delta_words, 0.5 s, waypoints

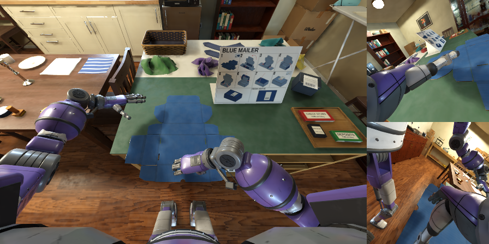R 26 533 99, -1 100 0, -100 -1 -1, 96, tips 16 -12 123, 21 106 124, 4 106 125, -13 107 122. L -279 524 397, 29 96 3, -78 26 -57, 85, tips 116 -46 57, 27 -140 101, 4 -153 102, -18 -145 97. Base. Head 0 57. Camera 578, 0 84 54, 100 0 0

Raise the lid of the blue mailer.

R left 2 down 47 near 5t500500500i500500500m500500500r500500500 L right 1 down 65 near 3 tipaway 0 open 11t506528487i500497496m500500500r500499500 B500500500 E499499
